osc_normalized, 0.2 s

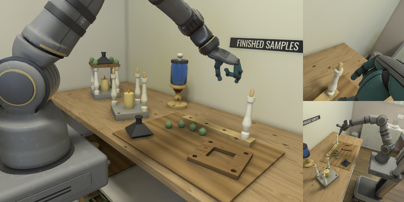R 614 -107 1055, 38 11 -92, 27 -96 0, 25, tips 13 13 104, 13 66 105, 6 37 62. Base. Camera -38 -480 1199, 63 72 -30, 76 -65 2

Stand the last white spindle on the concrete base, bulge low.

[0.100, -0.175, -0.070, 0.007, -0.014, -0.065, 0.37, 0.000, 0.000, 0.000, 0.000, 0.000, 0.000, 0.000, 0.000, 0.000, 0.000, 0.000, 0.000]
